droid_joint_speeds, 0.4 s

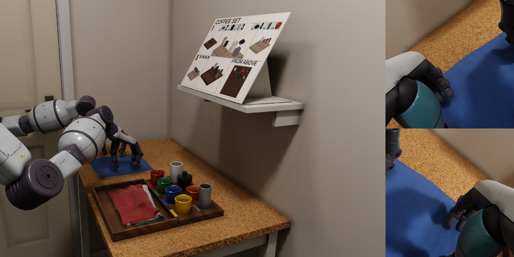R joints 46 18 -48 98 9 -82 48, 703 9 44, -1 0 -100, 100 1 -1, 56, tips 22 20 153, 30 96 155, 6 96 154. L joints 36 27 -24 100 23 -74 18, 718 194 45, -1 0 -100, -99 16 1, 57, tips 21 -20 153, 30 -96 155, 6 -97 155. Torso joints 537. Base. Camera 190 -1264 570, 55 80 -26, 83 -56 4

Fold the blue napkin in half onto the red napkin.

[-0.01, 0.00, 0.00, -0.03, -0.01, 0.03, 0.00, 0.53, 0.000, 0.000, 0.000, 0.000, 0.000, 0.000, 0.000, 0.000, 0.000, -0.01, 0.00, 0.00, -0.02, -0.01, 0.03, 0.00, 0.53, 0.000, 0.000, 0.000, 0.000, 0.000, 0.000, 0.000, 0.000, 0.000, 0.000, 0.000, 0.000, 0.000]
